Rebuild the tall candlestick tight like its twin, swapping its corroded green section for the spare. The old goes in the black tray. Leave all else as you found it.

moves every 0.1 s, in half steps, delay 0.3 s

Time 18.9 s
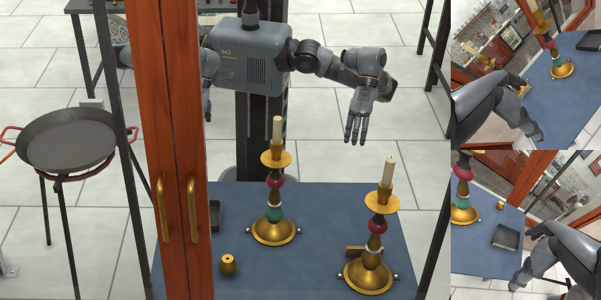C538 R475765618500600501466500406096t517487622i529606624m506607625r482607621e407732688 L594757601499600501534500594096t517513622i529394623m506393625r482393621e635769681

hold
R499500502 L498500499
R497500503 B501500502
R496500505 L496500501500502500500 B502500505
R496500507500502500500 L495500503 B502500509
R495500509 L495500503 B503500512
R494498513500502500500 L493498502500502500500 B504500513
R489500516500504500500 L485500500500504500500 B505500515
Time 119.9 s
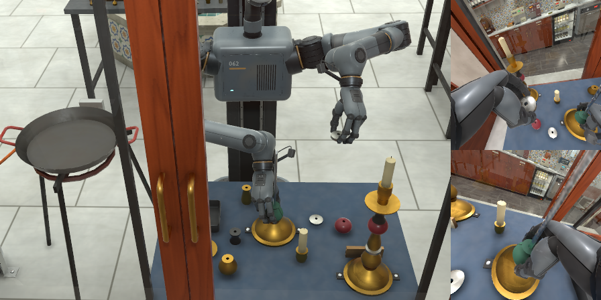C538 R530807562529595489464500407049t517513624i527580625m506578624r487540560e445757631 L575739571471595490468500595036t517480623i526429625m506428625r486457556e636713672

Rr500501499
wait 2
R499496498
R499480498
R498458499
R498428499e499476496
R498406499
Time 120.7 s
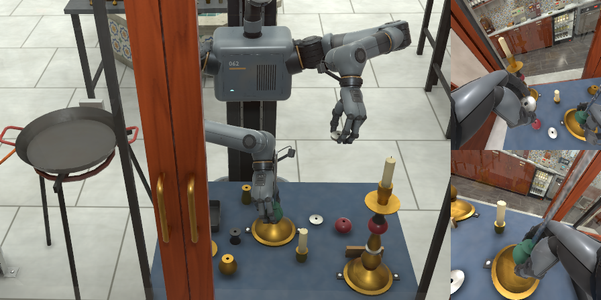C538 R530807562529595489464500407049t517513624i527580625m506578624r487542557e445757631 L575739571471595490468500595036t517480623i526429625m506428625r486457556e636713672

R498392499
R498390499
R498388499
R498386501
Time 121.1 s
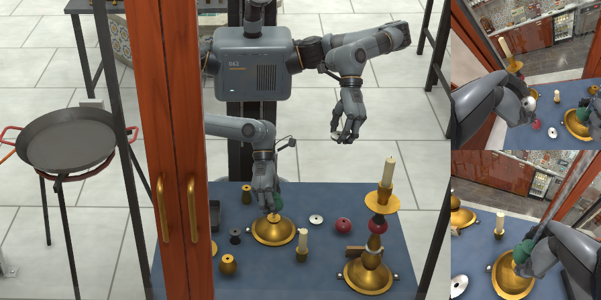C538 R530794562529595489464500407049t517513624i527580625m506578624r487542557e444752630 L575739571471595490468500595036t517480623i526429625m506428625r486457556e636713672

R498386501e514454496
R498386501
R498386501
R498388501
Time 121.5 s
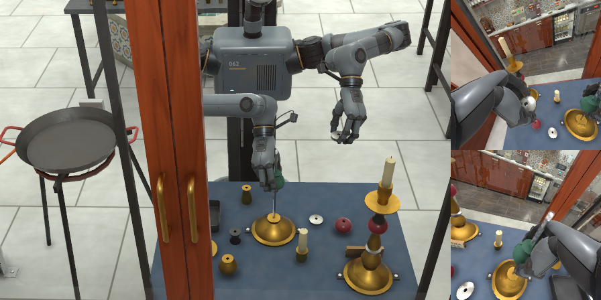C538 R530771562528595489464500407049t517514624i527580625m506579624r487542557e445741629 L575739571471595490468500595036t517480623i526429625m506428625r486457556e636713672

R498402501
R497414503
R486430504
R468442509
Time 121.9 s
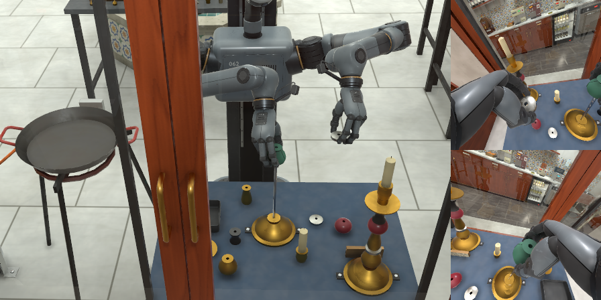C538 R530748562528595489464500407049t517514624i527580625m506579624r487542557e449731629 L575739571471595490468500595036t517480623i526429625m506428625r486457556e636713672

R439468516e455500512
R416490524e430514517
R403514526500504500500e418524524
R405530527500510500500
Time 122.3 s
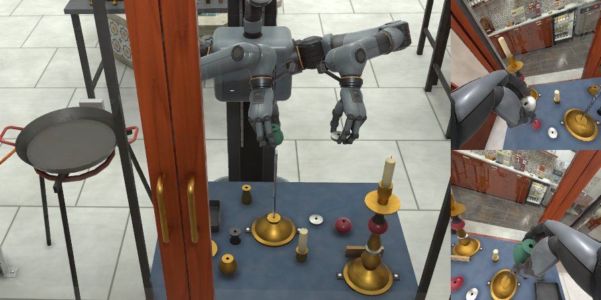C538 R527732563528595489463500407049t517514624i527580625m506579624r487542557e449723630 L575739571471595490468500595036t517480623i526429625m506428625r486457556e636713672

R419554522500518500500
R432572520502524501500
R441586516502526501500
R446590513502528501500
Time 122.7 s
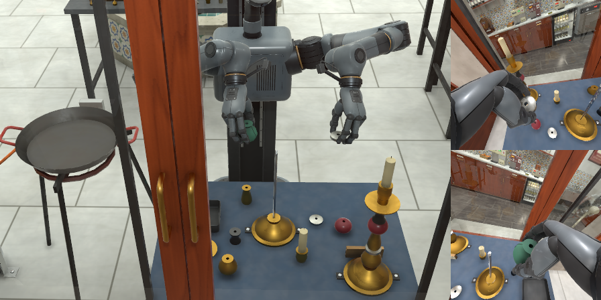C538 R508734568528595487460499408049t517514624i527580625m506579624r487542557e433728635 L575739571471595490468500595036t517480623i526429625m506428625r486457556e636713672

R448592514502528501500
R450588515500528500500
R448588514499528502500
R448590514501528502500e475536522
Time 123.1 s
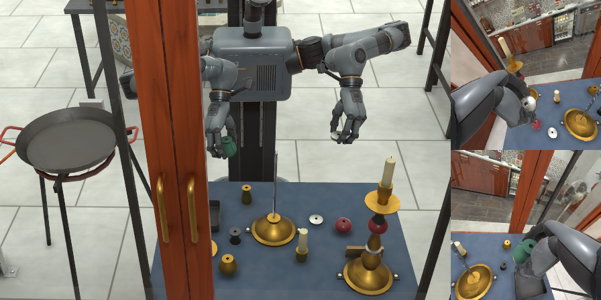C538 R496749571526595483446500416049t517514624i527580625m506579624r487542557e421735642 L575739571470595490468500595036t517480623i526429625m506428625r486457556e636713672

R450588515502528501500
R450590515500528500500
R452590513500526500500
R455594512500524500500
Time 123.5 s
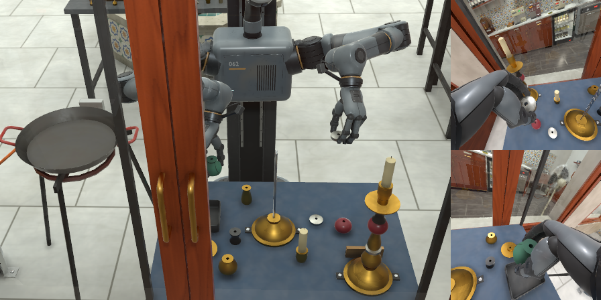C538 R483772574521595477428500431049t517514624i527580625m506579624r487542557e414742647 L575739571471595490468500595036t517480623i526429625m506428625r486457556e636713672

R466592509500518500500
R477590506500512500500
R489570503500508500500
R497546503
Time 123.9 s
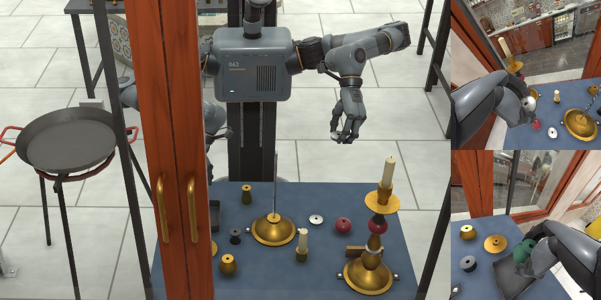C538 R472792577517595474416500446049t517514624i527580625m506579624r487542557e410749651 L575739571471595490468500595036t517480623i526429625m506428625r486457556e636714672

R499520502
hold
hold
hold
